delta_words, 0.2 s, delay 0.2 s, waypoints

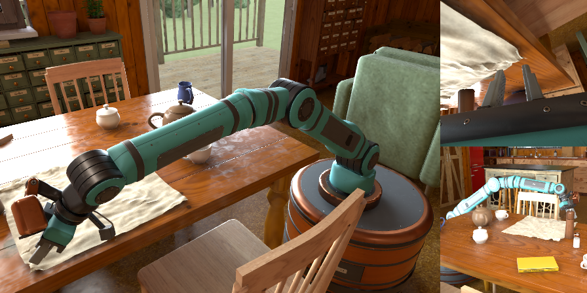R -373 524 482, -64 76 -10, 15 0 -99, 28. Camera 1331, 0 49 87, 100 0 0

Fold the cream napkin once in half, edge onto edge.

R left 5 down 15 near 15 ccw 15
